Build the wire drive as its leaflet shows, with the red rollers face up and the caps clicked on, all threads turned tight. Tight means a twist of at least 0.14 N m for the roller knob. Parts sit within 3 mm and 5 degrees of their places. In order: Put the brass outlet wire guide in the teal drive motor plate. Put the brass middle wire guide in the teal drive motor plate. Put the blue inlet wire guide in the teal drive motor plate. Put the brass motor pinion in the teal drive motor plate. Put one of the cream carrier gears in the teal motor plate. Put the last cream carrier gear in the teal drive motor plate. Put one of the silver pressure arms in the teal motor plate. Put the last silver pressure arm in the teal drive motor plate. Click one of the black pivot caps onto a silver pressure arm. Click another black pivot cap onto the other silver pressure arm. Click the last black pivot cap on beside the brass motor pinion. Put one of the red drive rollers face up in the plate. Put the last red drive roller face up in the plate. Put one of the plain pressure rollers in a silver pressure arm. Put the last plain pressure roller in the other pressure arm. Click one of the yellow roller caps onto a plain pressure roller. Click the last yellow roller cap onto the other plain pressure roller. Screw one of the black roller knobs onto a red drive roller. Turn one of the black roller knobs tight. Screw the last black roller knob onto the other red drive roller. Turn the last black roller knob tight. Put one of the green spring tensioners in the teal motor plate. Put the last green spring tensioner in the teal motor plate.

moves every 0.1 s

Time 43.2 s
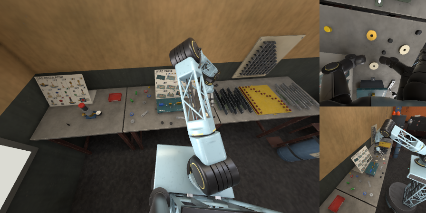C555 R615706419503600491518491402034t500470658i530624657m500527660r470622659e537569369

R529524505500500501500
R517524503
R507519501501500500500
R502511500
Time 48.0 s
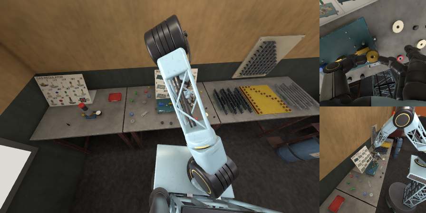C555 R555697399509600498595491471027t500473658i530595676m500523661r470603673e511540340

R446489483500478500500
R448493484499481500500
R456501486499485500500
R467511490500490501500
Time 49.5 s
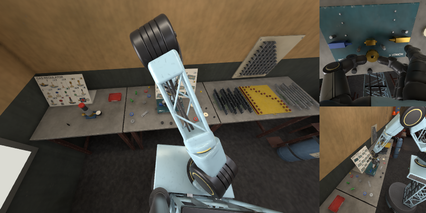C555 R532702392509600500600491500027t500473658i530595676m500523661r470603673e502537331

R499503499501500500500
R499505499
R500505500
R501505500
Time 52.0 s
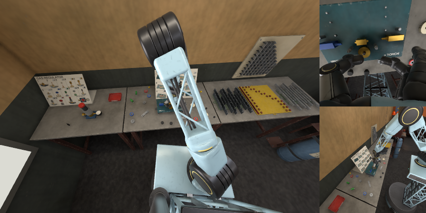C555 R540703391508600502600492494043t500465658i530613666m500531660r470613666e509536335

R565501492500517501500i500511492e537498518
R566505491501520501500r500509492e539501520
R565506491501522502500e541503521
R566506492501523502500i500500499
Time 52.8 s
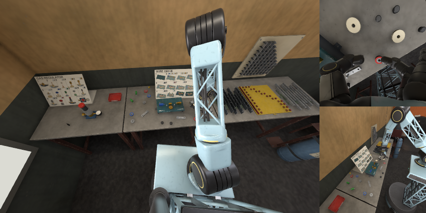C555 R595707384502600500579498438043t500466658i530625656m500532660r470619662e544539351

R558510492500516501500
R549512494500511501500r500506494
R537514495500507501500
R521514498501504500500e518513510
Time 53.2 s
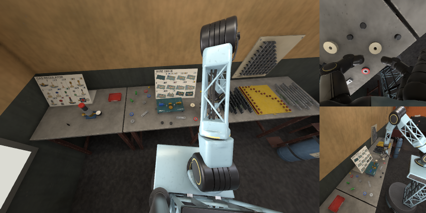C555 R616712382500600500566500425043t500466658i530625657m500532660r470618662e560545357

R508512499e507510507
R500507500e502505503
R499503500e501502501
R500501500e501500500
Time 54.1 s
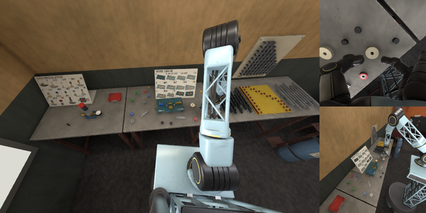C555 R618717382500600500565500424043t500466658i530625657m500532660r470619662e563548359

R500516501
R500514500r500503497
R500511499
R500507500r500503497
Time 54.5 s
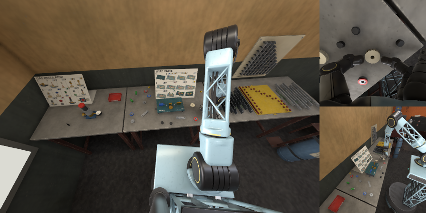C555 R617723382500600500565500424043t500466658i530625657m500532660r470618663e566552362

R500503500r500503497
hold
Rr500505496
hold
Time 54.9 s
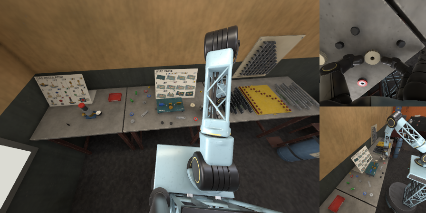C555 R617724382500600500565500424043t500466658i530625657m500532660r470616664e566552362

Rt500503500m500498500r500509492
Rt500506500m500495500
Rm500495500
Rt500505500m500495500
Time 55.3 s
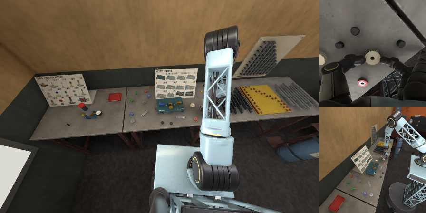C555 R617724382500600500565500424035t500470658i530625657m500528660r470621660e566552362

Rt500499500m500499500
Rt500501499i500498502m500496498r500502498
Rt500503498i500493506m500492496r500498501
Rt500502499i500493506m500495498r500496503
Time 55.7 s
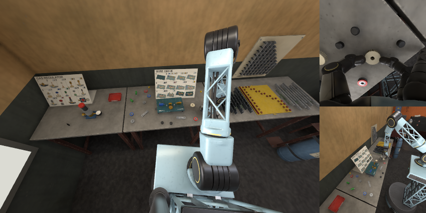C555 R617724382500600500565500424034t500470658i530623659m500527660r470619662e566552362

R500499500t500504499i500492506m500494498r500497502
R500493500i500492506m500493498r500499501
R497486501500501500500t500505498i500492506m500492497r500501500
R484479503500503500500t500506498i500492505m500491497r500500499
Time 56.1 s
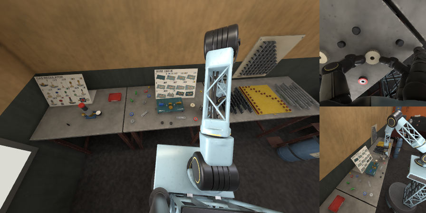C555 R617721382500600501565500424034t500470658i530613667m500527660r470613667e565550361

R469476506499505500500i500492505m500490496r500498501
R455476510499508500500t500507497i500493504r500493504e456482486
R448478511500511500500i500492505r500492505e451484485
R446480512500513500500i500493504r500492505e447488484
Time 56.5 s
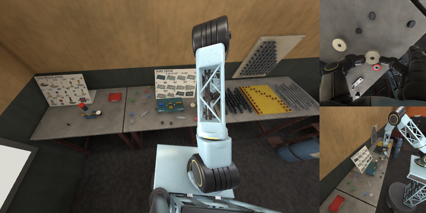C555 R600711385500600500556500417034t500470658i530603672m500527660r470607670e548543355

R444482512500514500500i500494503r500492505
R444483512499514500500
R445483511499515500500i500497501r500496502
R444483512500515500500i500497501r500499500
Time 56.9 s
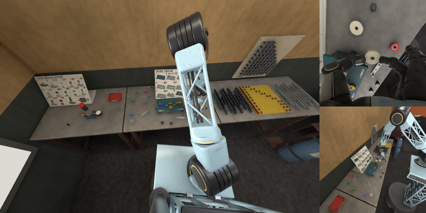C555 R577703390500600500537500407034t500470658i530597675m500527660r470599675e525540347

R443483512500515500500
R443484512500514500500r500498500
R445486511500512500500r500497501e464498477
R449490511500509500500r500496501e470500480
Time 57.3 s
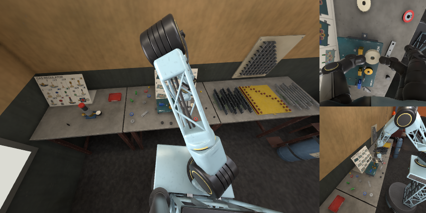C555 R553697395501600500517500402034t500470658i530595676m500527660r470597675e507539337

R459496509500506501500e475504487
R470503506500504501500e482507494
R485508504
R496509501
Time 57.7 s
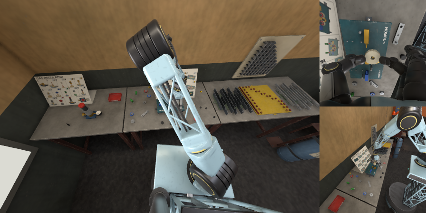C555 R540697398500600500511500401034t500470658i530595676m500527660r470594676e499541333

R501506500
hold
hold
hold
R500500500
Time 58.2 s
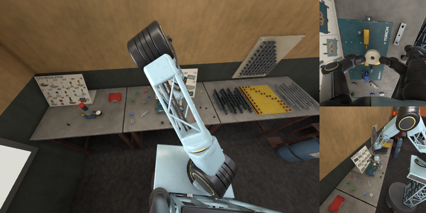C555 R540699398500600500511500401034t500470658i530595676m500527660r470594676e499542334

hold
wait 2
R500501500500500501500
R499503500500500502500
R500505501500500502500
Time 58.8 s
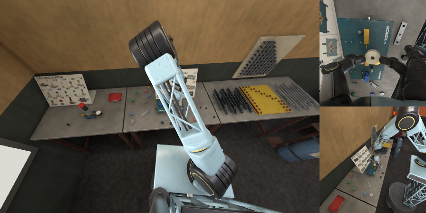C555 R540700398498600500511500401034t500470658i530595676m500527660r470594676e500542335

R500506500
R500505500
R500505500
R500505500
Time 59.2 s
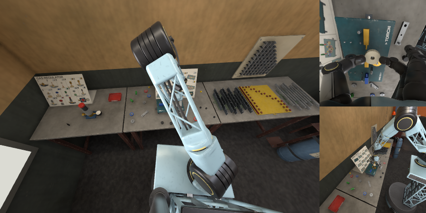C555 R540702398498600500511500401034t500470658i530595676m500527660r470594676e501543337

R500506500
R500505500
R501505500
R501505500
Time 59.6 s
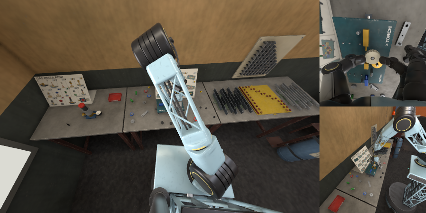C555 R540704398498600500511500401033t500470658i530595676m500527660r470594676e501544338

R500506500
R500505500
R500505500
R500505500
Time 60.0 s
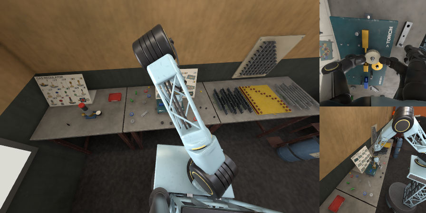C555 R540707398498600500511500401033t500470658i530595676m500527660r470594676e501546339

R500505500
R500505500
R500505500
R500504500
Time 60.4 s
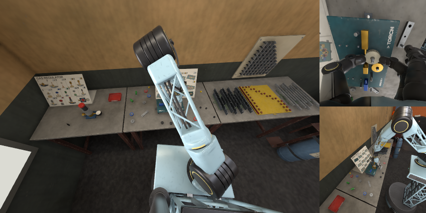C555 R540709398498600500511500401033t500470658i530595676m500527660r470594676e501547341

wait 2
Rt500504498m500494498
R500500500t500501500m500499500
Rt500499500m500501500
hold
R500499500t500498500m500502500
R500497500t500498500m500502500
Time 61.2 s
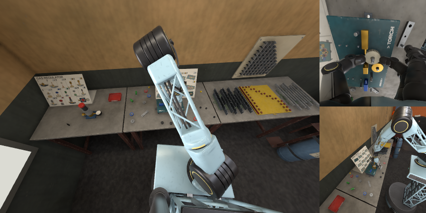C555 R540708398498600500511500401035t500469658i530595676m500528660r470594676e501547341

R500492500t500497500i500512494m500504500r500512494
R503486500i500517491r500517491
R514481503500501500500i500517490r500521488
R529480507i500516489r500514491
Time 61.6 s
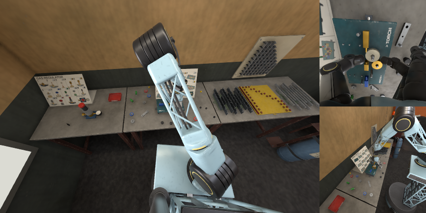C555 R542703398498600500510500401041t500467658i530610668m500531660r470610668e503544339

R547490511500501500500i500513490r500512492
R560502514500502499500i500510492r500509493
R565512515499502499500e531518532
R563516514500502499500e532522533
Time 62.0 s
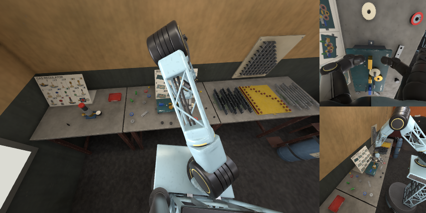C555 R564703404499600499508500400042t500466658i530624658m500531660r470623658e514546348

R558518513501502499500
R551518511501502499500r500501499
R541519509
R529519507500501499500
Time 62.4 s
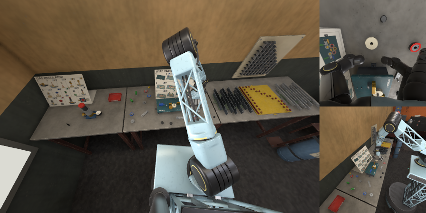C555 R586710409499600500506500400042t500466658i530624657m500531660r470624657e527555359

R515516503
R505512500
R500506500
hold
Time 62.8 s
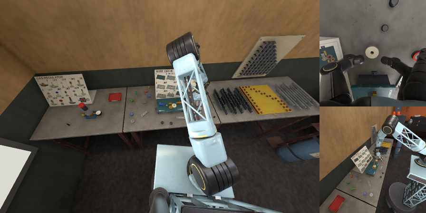C555 R590716410500600499506499400042t500466658i530624657m500531660r470625657e530559363

hold
R500500500
hold
hold
R500507500
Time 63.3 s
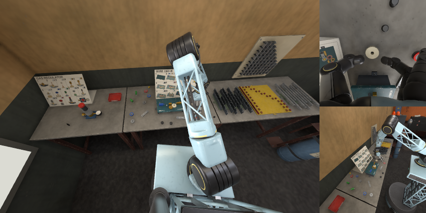C555 R590716410500600500505500400042t500466658i530624657m500531660r470625657e530559363

R501513500
R501516500
R500514500
R500510500
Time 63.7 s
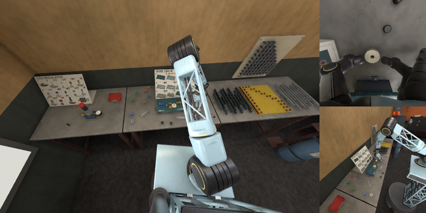C555 R590722410500600500505500400042t500466658i530624657m500531660r470625657e531563365

R500507500
hold
hold
hold
Rt500504500m500497500
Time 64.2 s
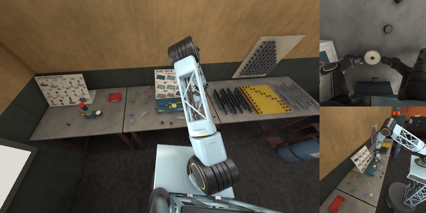C555 R590723410500600500505500400042t500466658i530624657m500531660r470625657e532564366

Rt500506500m500495500
hold
Rt500504500m500495500
Rt500498500m500499500
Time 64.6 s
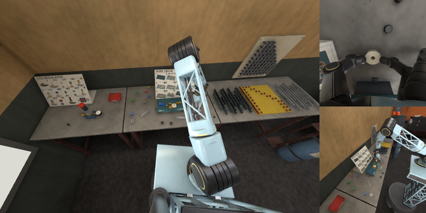C555 R590723410500600500505500400034t500471659i530624657m500528660r470625657e532564366

Rt500500498i500499501m500496498r500498502
Rt500503498i500495504m500492497r500493506
Rt500505497i500492507m500491496
R500496500i500493506r500492506
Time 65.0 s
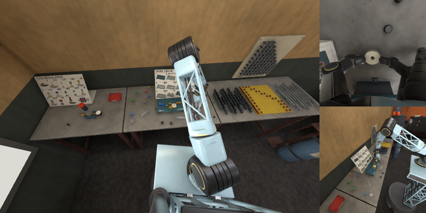C555 R590723410500600500505500400034t500470658i530619662m500526660r470618662e532564366

R500491500t500507497i500492506m500490496r500492506
R498480500i500491506r500492506
R494468499i500493505r500492505
R482459497i500492505r500492505e480472477
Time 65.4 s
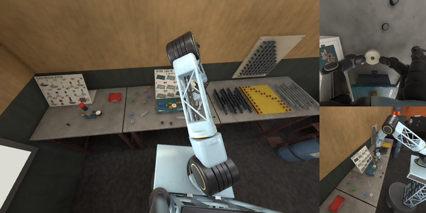C555 R588713409500600500505500400034t500470658i530610669m500527660r470608669e530559362

R466458493500499500500i500492505r500492505e470470471
R452464490500498500500i500494503r500492505e463472467
R443473488i500496502
R439482487499499500500i500496502
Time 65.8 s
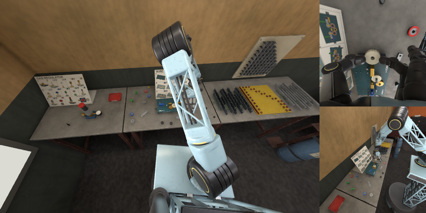C555 R571701406500600501507501400033t500470658i530602673m500527660r470601674e516547349

R438487488499498500500i500495502
R437490488
R437491488499498500500i500496502
R440493487
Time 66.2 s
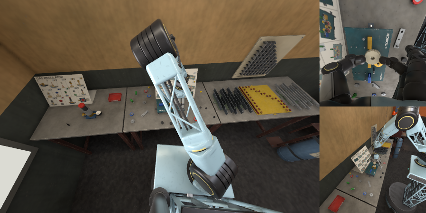C555 R542695400501600500510500400033t500470658i530597676m500527660r470600675e501541335

R445495489e471497472
R454499491500499501500e475500478
R464504493e481503486
R476508495e489504494
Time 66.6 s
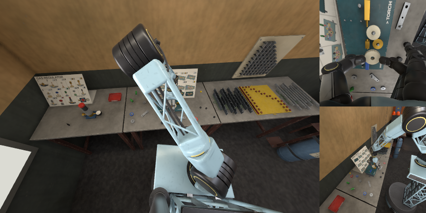C555 R524696396500600500510500401033t500470658i530596676m500527660r470600675e491541326

R489510498e495505501
R498508500e500504505
Re501502504
R501501500
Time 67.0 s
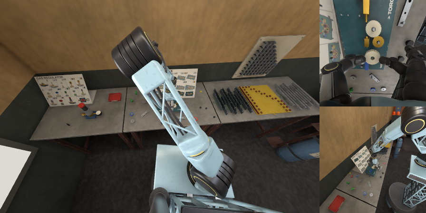C555 R522699396500600500511500401033t500470658i530596676m500527660r470600675e489543326

R500500500
hold
hold
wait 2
R500502500
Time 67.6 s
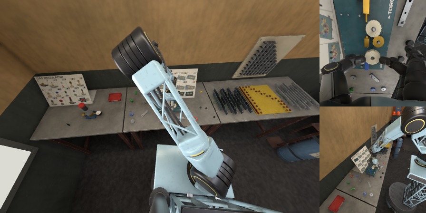C555 R522699396500600500511500401033t500470658i530596676m500527660r470600675e489543326

R500505500
R500506501
R500505501
R500505500
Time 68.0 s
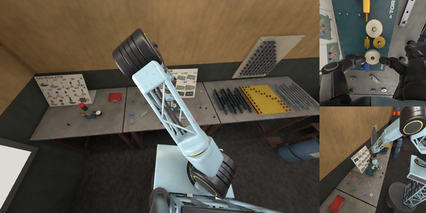C555 R522701396500600500510500401033t500470658i530596676m500527660r470600675e489544328

R500505499
R500505499
R500505500
R500505500
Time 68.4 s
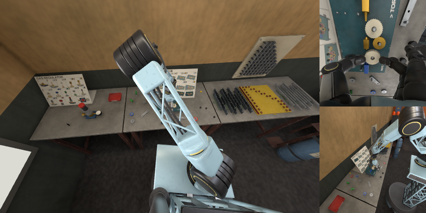C555 R522703396500600500510500401034t500470658i530596676m500527660r470600675e489546329

R500506500
R500506500
R500506500
R500505500
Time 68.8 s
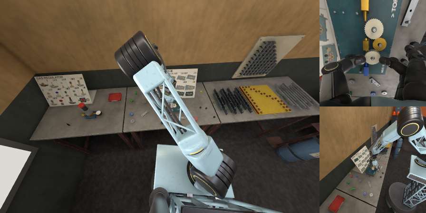C555 R522706396500600500510500401033t500470658i530596676m500527660r470600675e489547330

R500505500
R500505500
R500506500
R500505500
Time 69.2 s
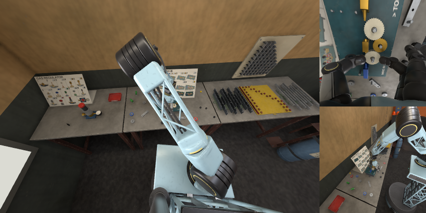C555 R522708396500600500511500401033t500470658i530596676m500527660r470600675e489548332

R500504500
R500503500
R500502500
R500502500500500499500
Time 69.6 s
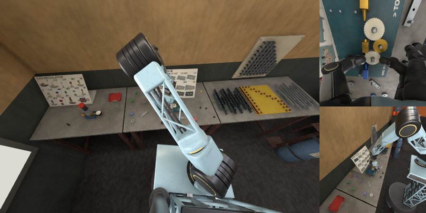C555 R522709396500600500510500401034t500470658i530596676m500527660r470600675e489549332

R500500500500500500500
hold
hold
hold
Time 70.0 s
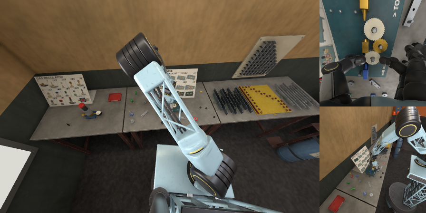C555 R522709396500600500511500401034t500470658i530596676m500527660r470600675e489549332

hold
hold
R500500500500500499500t500503499m500495498
R500499500t500500499m500499500
Rt500499500m500501500
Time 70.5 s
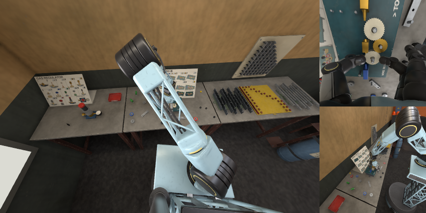C555 R522708396501600500511500401034t500470658i530596676m500527660r470600675e488549332

hold
R500499500t500498500m500502500
R500498500t500496500i500513493m500505500r500511493
R500492499500499500500t500493502i500517490m500508502r500518488
